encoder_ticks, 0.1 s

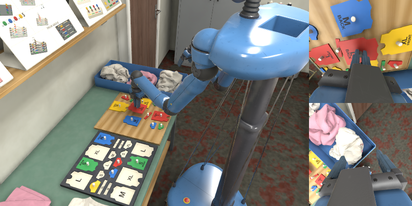R joints 12 10 125 0 -110 0, 517 -308 227, 41 -9 -91, -21 -98 0, 94. L joints -9 22 80 0 -102 99, 564 137 69, 1 0 -100, 100 -1 1, 11. Torso joints 717. Base. Camera -355 1058 1105, 51 -60 -62, -75 -66 2
2185,2167,3467,2049,795,2048,94,1942,2300,2963,2046,884,3171,11,717,0,0,2048

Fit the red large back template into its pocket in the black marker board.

2184,2166,3468,2049,795,2048,94,1959,2269,3020,2048,853,3023,0,717,0,0,2048
